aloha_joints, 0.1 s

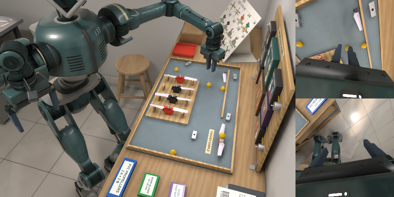R joints 133 78 -97 130 -60 110 -125, 280 -302 1059, 0 0 -100, 4 -100 0, 110. L joints 83 87 -88 100 83 -87 96, 384 511 868, 0 10 -99, 99 -12 -1, 20. Torso joints 325. Base. Camera 910 -468 1589, -54 54 -65, 73 69 -3
[1.457, 1.512, -1.530, 1.738, 1.453, -1.523, 1.681, 0.18, 2.317, 1.354, -1.699, 2.271, -1.044, 1.914, -2.183, 1.00, 0.325, 0.000, 0.000, 0.000]

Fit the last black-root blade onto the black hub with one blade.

[1.546, 1.444, -1.636, 1.477, 1.437, -1.543, 1.890, 0.18, 2.312, 1.353, -1.693, 2.269, -1.042, 1.916, -2.183, 1.00, 0.324, 0.000, 0.000, 0.000]
